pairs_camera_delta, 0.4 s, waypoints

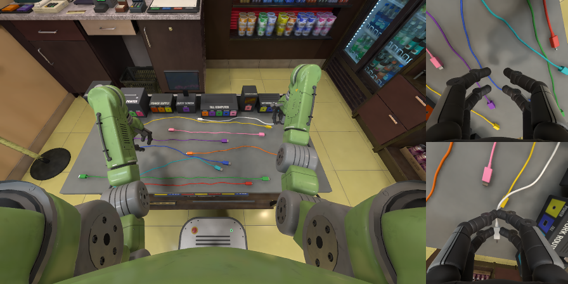R 328 -103 764, -1 52 85, -27 -82 50, 0, tips 18 -4 147, 18 5 147, -18 10 146, -18 -11 146. L -311 9 676, 3 54 84, -50 73 -46, 21, tips 18 18 147, 18 -18 146, -18 -18 147, -18 18 147. Base. Head 0 58. Camera 660, 0 -53 -85

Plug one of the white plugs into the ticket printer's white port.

R: position x=-9 y=+3 z=-5 rotation rx=-0.6 ry=-2.0 rz=-2.3 thumb thumb_x=+0 thumb_y=+32 thumb_z=-23 index index_x=+0 index_y=-42 index_z=-34 middle middle_x=+0 middle_y=-42 middle_z=-30 ring ring_x=+0 ring_y=+43 ring_z=-31 | L: position x=+0 y=+0 z=+0 rotation rx=+0.1 ry=+0.0 rz=+0.0 grip=+1 thumb thumb_x=+0 thumb_y=+1 thumb_z=+0 index index_x=+0 index_y=+0 index_z=+0 middle middle_x=+0 middle_y=+0 middle_z=+0 ring ring_x=+0 ring_y=+0 ring_z=+0 | base forward=+0 left=+0 turn_left=+0.0 | head pan=-0.2 tilt=-0.1
